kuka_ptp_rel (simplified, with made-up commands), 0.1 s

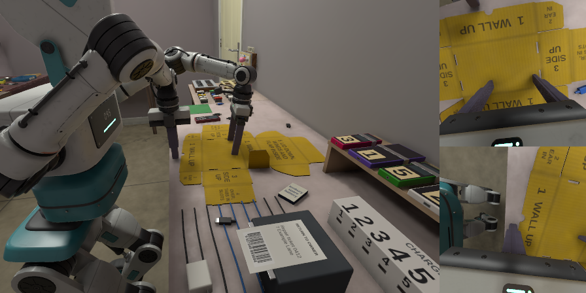R joints 130 -1 -108 102 -52 68 -2, 313 67 21, 2 0 -100, 100 2 2, 0. L joints 115 15 -121 64 128 -89 38, 526 129 17, -15 0 -99, 1 100 0, 110. Torso joints 247. Camera 405 -637 405, 8 89 -46, 100 -10 -1

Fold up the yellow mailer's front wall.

R: PTP_REL {A1 -0.02, A2 -0.24, A3 -0.08, A4 -0.14, A5 0.08, A6 0.14, A7 0.22}
R: GRIP(0.3)
